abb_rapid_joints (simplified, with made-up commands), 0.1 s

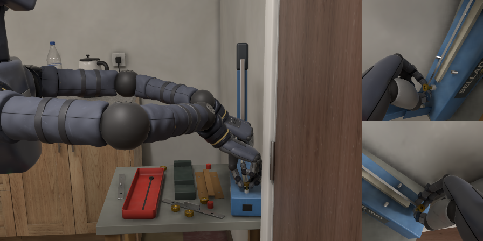R joints 89 28 -99 83 -130 66 -104, 679 -123 84, 7 -1 -100, 99 -15 7, 9, tips 15 35 124, 24 58 125, 6 60 125, -9 41 61, -22 40 55. L joints 84 20 -92 68 47 -57 25, 738 119 83, 23 38 -90, -88 47 -3, 3, tips 16 -34 124, 16 -61 125, 7 -44 68, -10 -41 61, -22 -40 55. Torso joints 677. Base. Camera 374 -1163 525, 13 96 -24, 99 -14 -2
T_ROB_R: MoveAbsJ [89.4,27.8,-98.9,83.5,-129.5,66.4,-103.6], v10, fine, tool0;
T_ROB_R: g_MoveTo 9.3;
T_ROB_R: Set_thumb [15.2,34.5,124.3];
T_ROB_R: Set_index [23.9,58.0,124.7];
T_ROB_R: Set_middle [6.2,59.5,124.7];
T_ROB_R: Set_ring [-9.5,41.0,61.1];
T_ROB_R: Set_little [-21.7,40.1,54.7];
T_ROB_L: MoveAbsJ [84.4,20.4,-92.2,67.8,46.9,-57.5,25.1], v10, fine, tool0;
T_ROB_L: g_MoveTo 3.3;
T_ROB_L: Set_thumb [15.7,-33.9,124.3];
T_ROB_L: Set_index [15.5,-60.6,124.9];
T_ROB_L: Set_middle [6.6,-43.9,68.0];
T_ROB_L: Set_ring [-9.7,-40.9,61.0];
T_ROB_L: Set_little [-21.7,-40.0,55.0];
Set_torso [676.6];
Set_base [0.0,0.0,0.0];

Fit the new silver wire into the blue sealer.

T_ROB_R: MoveAbsJ [89.0,27.6,-99.1,83.2,-129.9,66.1,-103.3], v40, fine, tool0;
T_ROB_R: g_MoveTo 0.0;
T_ROB_R: Set_thumb [15.8,38.0,123.4];
T_ROB_R: Set_index [23.3,56.2,124.6];
T_ROB_R: Set_middle [6.1,57.1,123.6];
T_ROB_R: Set_ring [-9.5,41.1,61.1];
T_ROB_R: Set_little [-21.5,40.1,54.6];
T_ROB_L: MoveAbsJ [84.0,20.3,-92.3,67.5,46.5,-57.2,25.2], v30, fine, tool0;
T_ROB_L: g_MoveTo 0.0;
T_ROB_L: Set_thumb [16.6,-38.0,123.3];
T_ROB_L: Set_index [16.0,-57.5,124.3];
T_ROB_L: Set_middle [6.6,-43.8,67.9];
T_ROB_L: Set_ring [-9.7,-41.1,61.1];
T_ROB_L: Set_little [-21.5,-40.0,54.9];
Set_base [0.1,0.0,0.0];
